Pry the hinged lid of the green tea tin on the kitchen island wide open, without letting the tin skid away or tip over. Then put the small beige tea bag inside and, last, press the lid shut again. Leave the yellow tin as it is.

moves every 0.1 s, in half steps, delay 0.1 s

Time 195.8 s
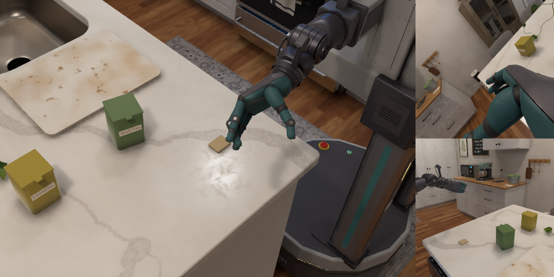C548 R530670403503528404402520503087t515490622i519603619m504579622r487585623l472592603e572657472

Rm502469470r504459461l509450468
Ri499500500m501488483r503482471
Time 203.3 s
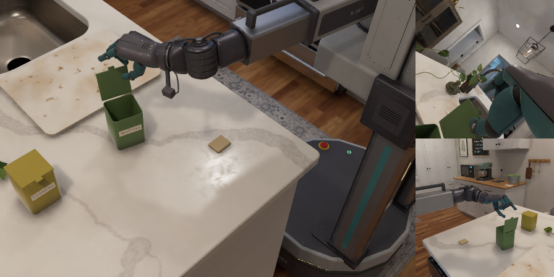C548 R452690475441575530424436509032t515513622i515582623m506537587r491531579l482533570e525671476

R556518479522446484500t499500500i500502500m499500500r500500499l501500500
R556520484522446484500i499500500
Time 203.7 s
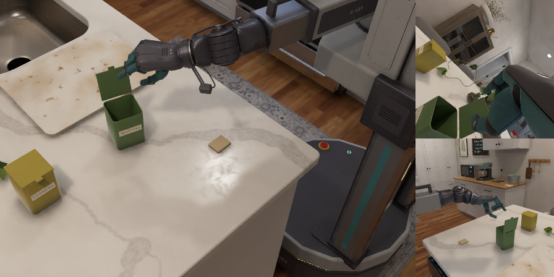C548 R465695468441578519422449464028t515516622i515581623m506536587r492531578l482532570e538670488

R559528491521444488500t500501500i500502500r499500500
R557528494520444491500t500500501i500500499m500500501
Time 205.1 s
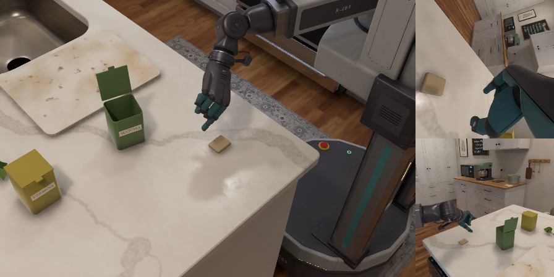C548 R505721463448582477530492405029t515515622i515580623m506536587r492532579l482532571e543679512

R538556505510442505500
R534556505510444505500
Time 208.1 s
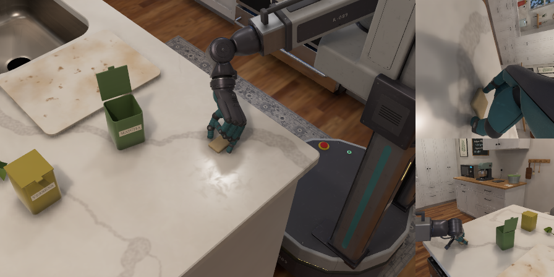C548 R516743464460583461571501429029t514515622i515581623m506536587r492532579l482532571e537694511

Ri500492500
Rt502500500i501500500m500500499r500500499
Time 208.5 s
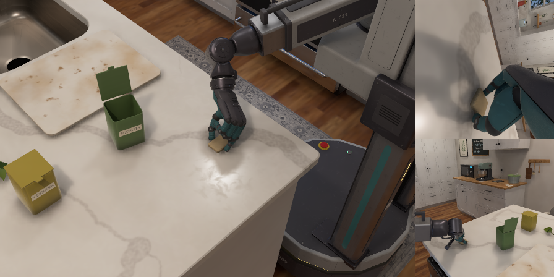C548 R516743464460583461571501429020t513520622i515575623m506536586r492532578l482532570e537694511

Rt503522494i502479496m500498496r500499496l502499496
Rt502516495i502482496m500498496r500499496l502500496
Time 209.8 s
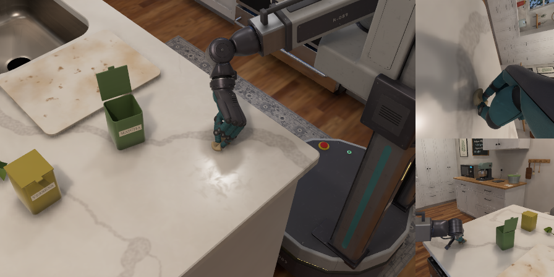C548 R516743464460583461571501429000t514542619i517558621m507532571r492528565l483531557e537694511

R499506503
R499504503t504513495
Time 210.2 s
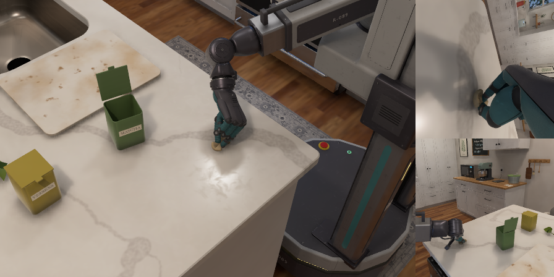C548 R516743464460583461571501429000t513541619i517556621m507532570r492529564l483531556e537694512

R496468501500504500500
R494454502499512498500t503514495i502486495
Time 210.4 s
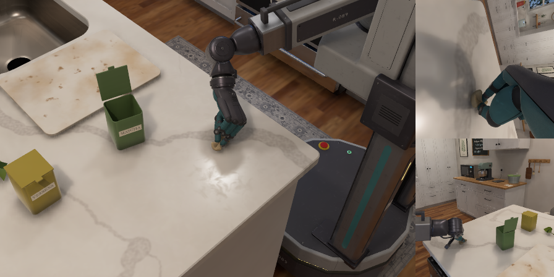C548 R516741464460583461571501429000t513541620i517556621m507532570r492529564l483531556e537693512

R491430503499522498500t502508497i501491497
R484410504501530496500t502506498i501493498m500500501r500500499
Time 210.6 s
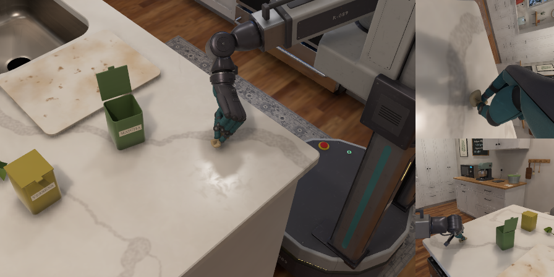C548 R515737464459583463568500427000t514542621i517556621m507532569r492529564l483531556e537689512

R475396503501536496500t502508497i501491497
R464394500498540494500t502510497i502489497
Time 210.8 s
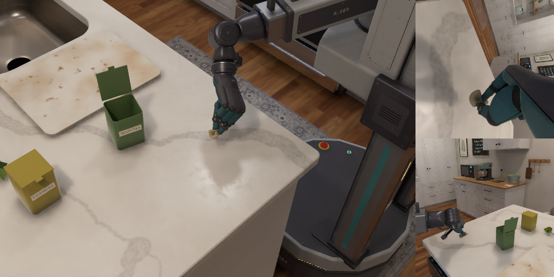C548 R513727464456584468560500420000t514542621i517557621m507532570r492529564l483531556e539681512

R446406503498544494500t502512496i502488496
R427424503501544496500t503514494i503486495
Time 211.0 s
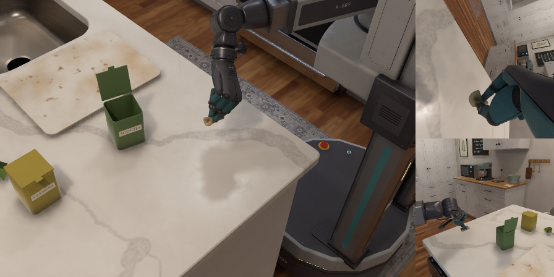C548 R510716465454585474548499412000t514541621i517556621m507532570r492529564l483531556e540673511

R410446505501544496500t503516493i503484494
R400466505499542496500t503516493i503483494m500500499
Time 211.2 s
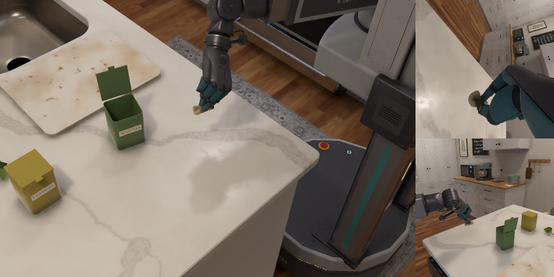C548 R502708465452586482533498406000t514542621i517556621m507532570r492529564l483531556e537666510

R394480507499540496500
R392490507499536498500
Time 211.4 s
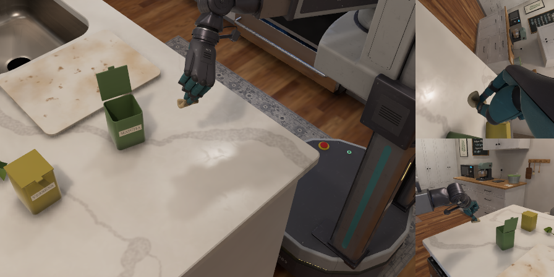C548 R492704466452587489518497402000t516542621i520556621m507532570r492529564l483531556e531662509

R392494507501536497500t502517493
R396498506501534497500t502518493i497484494
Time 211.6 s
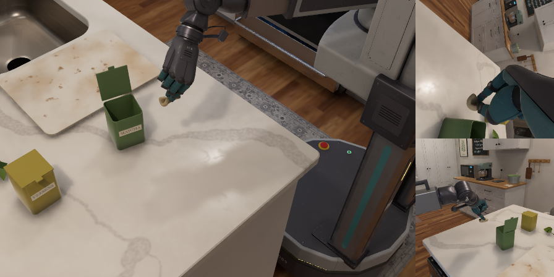C548 R481703466452588495505497400000t515542621i523554621m507533570r492529564l483531556e523661507

R408502506499530498500
R421504505499526498500t504519492
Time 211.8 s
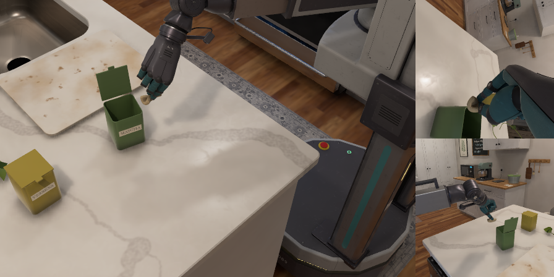C548 R470703467454589502492498400000t513542622i523553621m507533570r492529564l483531556e515660504

R432506506500524500500t505520492i498485493
R444508505500520500500
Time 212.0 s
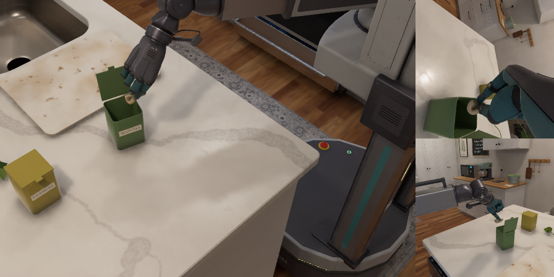C548 R461703467455589506483498402000t512542622i522551620m506533570r492529564l483531556e509660502

R467506503500512500500
hold
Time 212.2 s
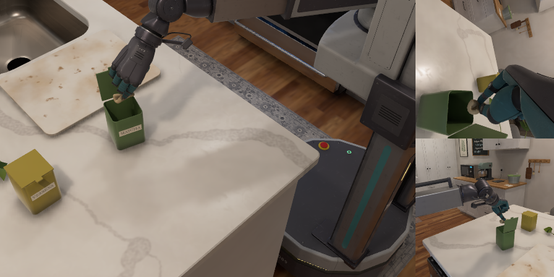C548 R454704468456589510474498403000t510542622i518552620m506533570r492529564l483531556e503660501

R499500503t506515495i501489496
Rt506511497i501493498
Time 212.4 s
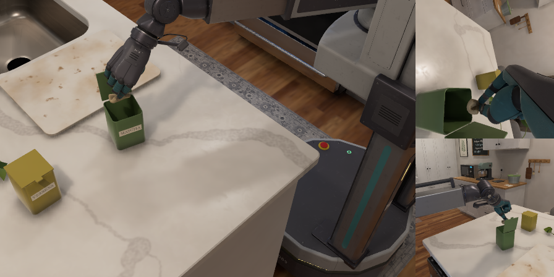C548 R454704468456589510473498404000t510542622i518552620m506533570r492529564l483531556e503660500

R499504504m501500500
R498520507m501500501l500500502
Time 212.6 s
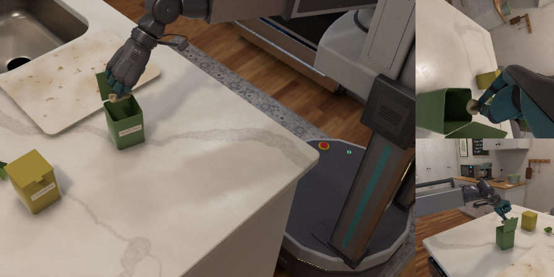C548 R454704468456589510474498404000t510541623i518552620m506533571r492529564l483531556e503661500

R497538510501500502500
R495546510
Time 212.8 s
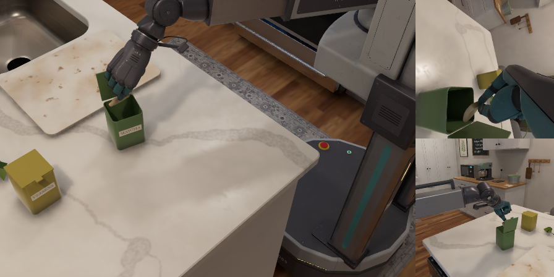C548 R454707468456589510474498404000t511541623i518552620m507533571r492529564l483531557e503662501

R495544510r500501499
R494540506
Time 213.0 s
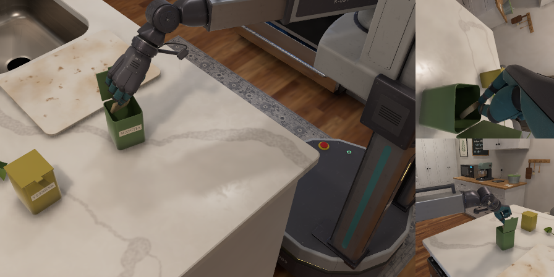C548 R453713469455589510474498404000t511541623i518552620m507534571r492529564l482531557e503668501

R494540506m500499501
R493538505l501500501
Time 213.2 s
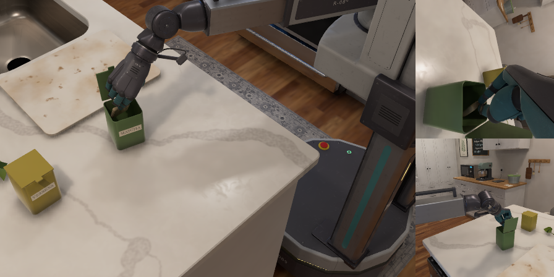C548 R452717469455589510474498404000t511541623i518552620m507534571r492529564l482531558e503670502

R495536504r499500500
R497522503t505506497i500498499m500500504r499500503l501500502
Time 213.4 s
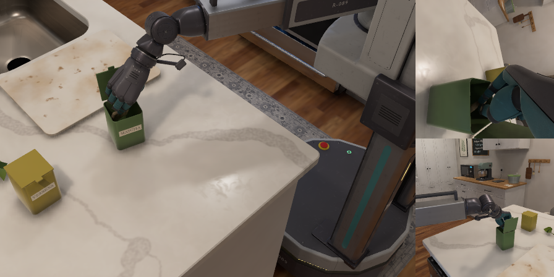C548 R452721469455589510474498404000t511541623i518552620m507534571r492530564l483531558e502674502

Rt504495499i498508502m500501505r499500507l500501508
Rt504488500i497514503m500501509r500500509l500501511
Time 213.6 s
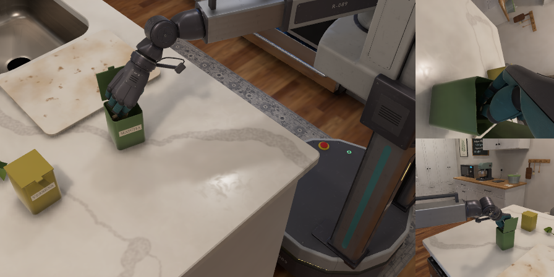C548 R451723469455589510474498404000t511541623i518553620m507534572r492529566l483531559e502676502

Rt503487499i497514502r499502510l500501507
Rt501490500m500502508
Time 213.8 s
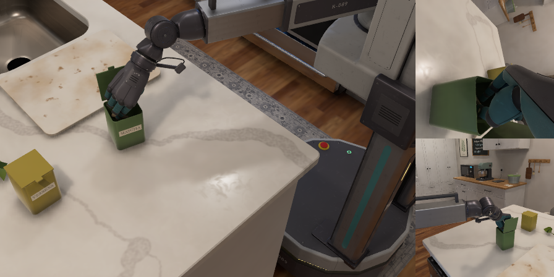C548 R452723469455589510474498404000t514535622i516562622m507534578r492530573l482531566e502676502

Rm500502507r500501503l500501502
Rt500499500i500501500m500502506l500501504
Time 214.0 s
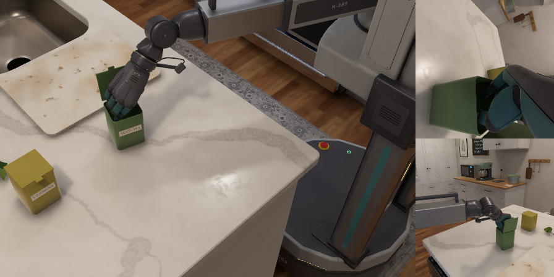C548 R452723469455589510474498404009t515528622i515568623m507536583r491531577l482532567e502676502

Rr500500501
Ri500499500l500500502
Rl500500501
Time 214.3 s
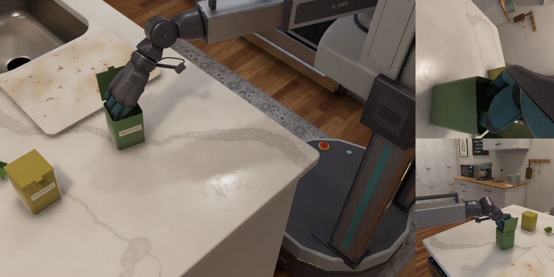C548 R452723469455589510474498404010t515528622i515568623m507537586r491531578l482532570e502676502

hold
hold
R501476502
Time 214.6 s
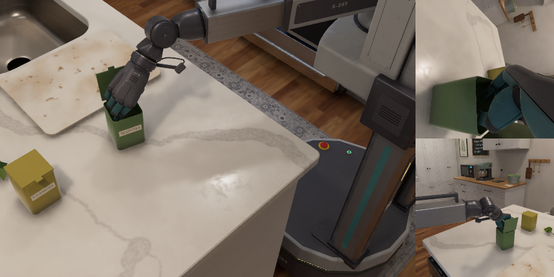C548 R452723469455589510474498404009t515528622i515567623m507537586r491531578l482532570e502676502

R502452499
R503428497
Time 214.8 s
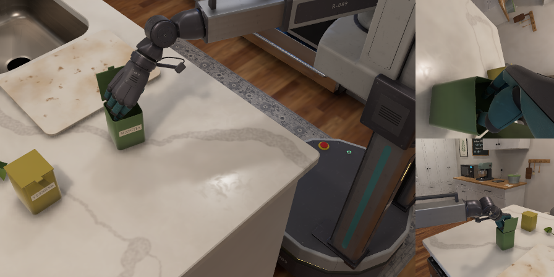C548 R452721469455589510474498404009t515528622i515567623m507537586r491531579l482532570e502675502

R502412499498500501500t500499500i500502500
R497402510492504507500t500495500i500505500
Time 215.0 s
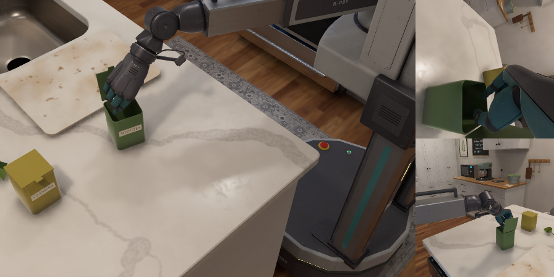C548 R452714469455589510474498404009t515528622i515567623m507537586r491531579l482532570e502669501

R493402522488506513500
R491408527485506516500
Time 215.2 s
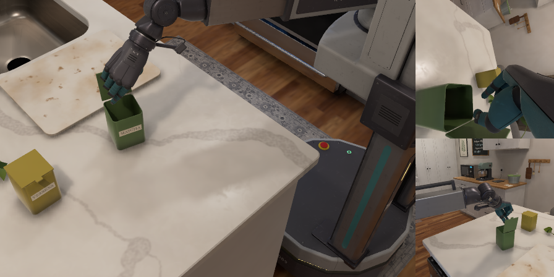C548 R452704469454588509473495404011t515527622i515569623m507537587r491531579l482532570e503661502

R488418532484506514500
R482450543489504510500
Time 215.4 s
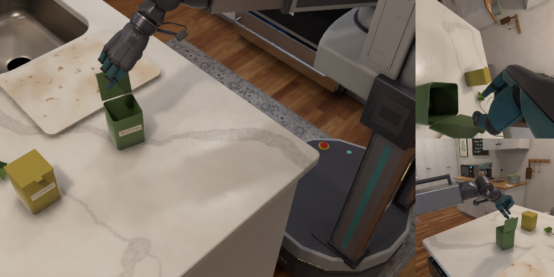C548 R451694471449586505471489405016t515523622i515571623m507537587r491531579l482532570e505655506

R474484552
R478516544
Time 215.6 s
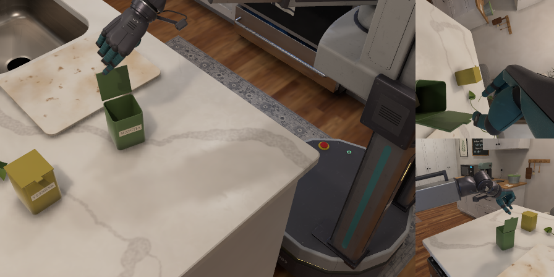C548 R449687475446584503470484406016t515523622i515572623m507537587r491531579l482532570e505652510

R486536531
R497544510
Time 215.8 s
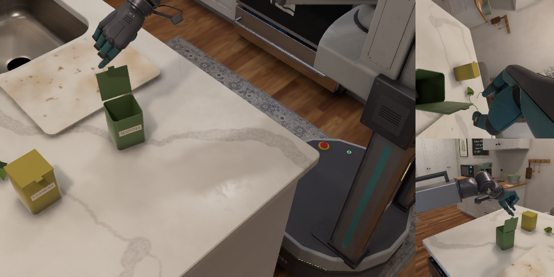C548 R446689480445584502470483406016t515523622i515572623m507537587r491531579l482532570e503653514

R504544499
R505526496
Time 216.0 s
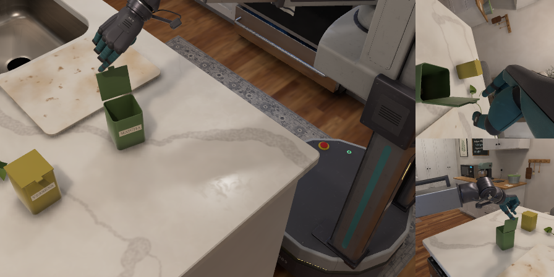C548 R446695481445584502470483406016t515523622i515572623m507537587r491531579l482532570e503659515

R502510499
hold
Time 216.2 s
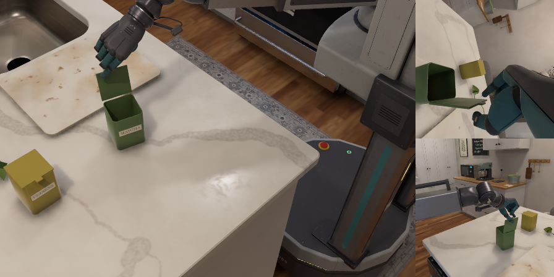C548 R446697480445584502470483406016t515523622i515572623m507537587r491531579l482532570e503660514

hold
R508496486
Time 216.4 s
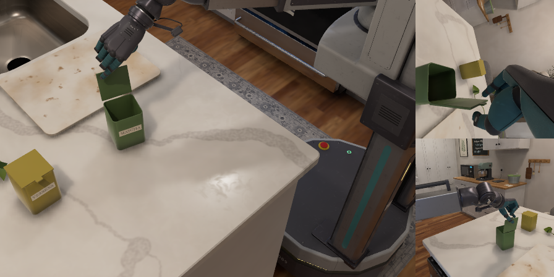C548 R446697480445584502470483406016t515523622i515572623m507537587r491531579l482532570e503660514

R519494470500502500500
R524494459
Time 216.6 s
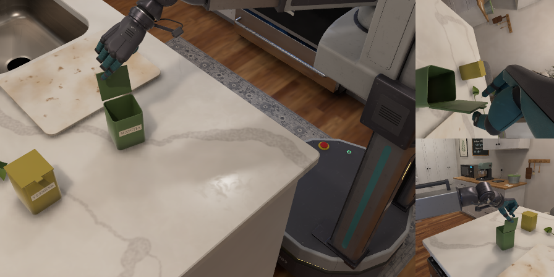C548 R447697478445584502470483406016t515523622i515572623m507537587r491531579l482532570e504660513

R523500458
R523508458
